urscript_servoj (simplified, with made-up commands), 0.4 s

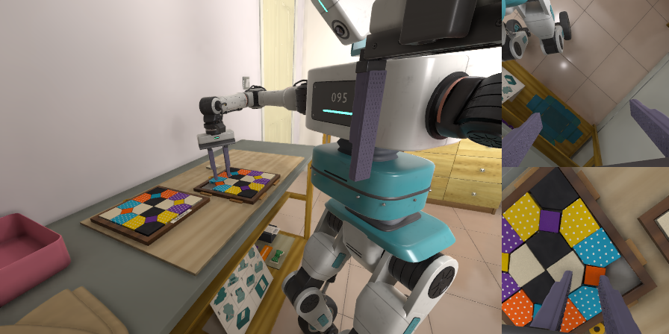R joints 82 82 -85 120 -89 92 -46, 341 -373 859, -7 1 -100, 99 -10 -7, 39. L joints 123 67 -84 118 120 -114 58, 322 300 1081, 0 0 -100, 0 100 0, 128. Torso joints 307. Base. Camera 534 411 1180, -35 -87 -34, -92 38 -4
right: servoj([1.4375, 1.4320, -1.4760, 2.1018, -1.5534, 1.6007, -0.8050])
right: rq_move(178)
left: servoj([2.1433, 1.1762, -1.4732, 2.0640, 2.0969, -1.9945, 1.0165])
left: rq_move(0)
set_torso([0.307])
set_base([0.000, 0.000, 0.0000])

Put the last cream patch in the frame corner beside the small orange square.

right: servoj([1.4383, 1.5221, -1.4389, 2.0290, -1.5034, 1.6168, -0.5674])
right: rq_move(164)
set_base([0.000, 0.000, -0.0001])
